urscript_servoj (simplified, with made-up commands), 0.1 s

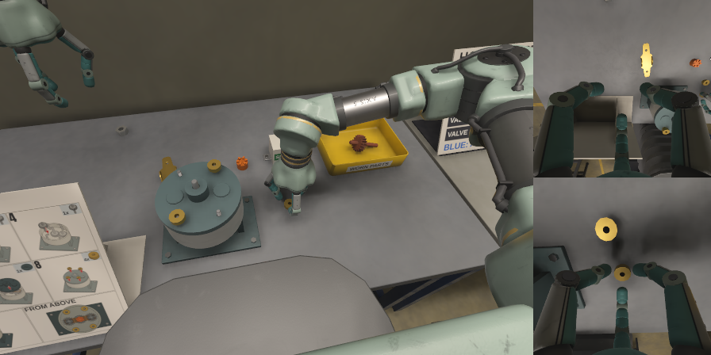R joints 90 33 -108 114 -123 87 0, 431 -134 35, 0 0 -100, -54 -84 0, 37, tips 0 -26 146, 23 13 146, -23 14 146. L joints 116 33 -109 68 -107 115 -67, 589 273 290, 0 0 -100, 50 -87 0, 59, tips 0 37 147, 33 -19 147, -32 -19 147. Torso joints 343. Camera 100 -14 570, 60 -11 -79, -18 -98 0
right: servoj([1.5716, 0.5813, -1.8919, 1.9959, -2.1525, 1.5169, -0.0046])
right: rq_move(188)
right: set_thumb([0.000, -0.026, 0.146])
right: set_index([0.023, 0.013, 0.146])
right: set_middle([-0.023, 0.014, 0.146])
left: servoj([2.0241, 0.5815, -1.9092, 1.1831, -1.8638, 2.0071, -1.1607])
left: rq_move(150)
left: set_thumb([0.000, 0.037, 0.147])
left: set_index([0.033, -0.019, 0.147])
left: set_middle([-0.032, -0.019, 0.147])
set_torso([0.343])

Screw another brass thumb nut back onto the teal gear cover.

right: servoj([1.5351, 0.5753, -1.9051, 1.9789, -2.1817, 1.4924, 0.0070])
right: set_thumb([0.000, -0.027, 0.146])
left: servoj([2.0239, 0.5813, -1.9094, 1.1823, -1.8639, 2.0071, -1.1612])
